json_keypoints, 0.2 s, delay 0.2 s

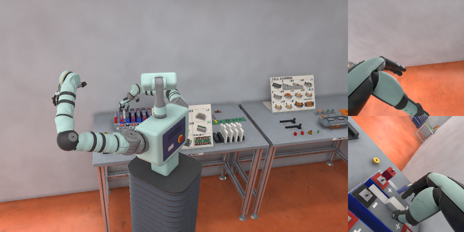R 583 -353 126, 5 0 -100, 73 68 3, 17, tips 12 18 104, 13 58 106, 5 36 60. L 400 299 527, 1 0 -100, -100 0 -1, 81, tips 13 10 103, 18 -89 104, 3 -90 105. Base. Camera -737 1125 1287, 44 -73 -52, -85 -53 4
{"right": {"points": [577.6, -352.9, 245.4, 569.8, -365.5, 124.9, 596.6, -340.5, 126.1], "thumb": [12.5, 17.7, 104.5], "index": [13.4, 57.8, 105.8], "middle": [5.0, 36.2, 59.6]}, "left": {"points": [399.1, 299.0, 646.9, 349.4, 299.3, 526.6, 450.0, 299.1, 527.1], "thumb": [12.7, 10.3, 103.3], "index": [17.8, -89.0, 104.3], "middle": [3.4, -89.5, 105.2]}, "base": [0.0, 0.0, 0.000]}

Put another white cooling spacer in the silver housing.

{"right": {"points": [577.6, -353.0, 335.4, 570.9, -364.7, 214.9, 595.7, -341.5, 216.1], "thumb": [12.3, 20.6, 104.5], "index": [12.4, 57.8, 104.8], "middle": [5.0, 36.2, 61.7]}, "left": {"points": [398.9, 299.2, 646.9, 349.2, 299.5, 526.6, 449.8, 299.2, 527.1]}, "base": [0.1, 0.0, 0.001]}
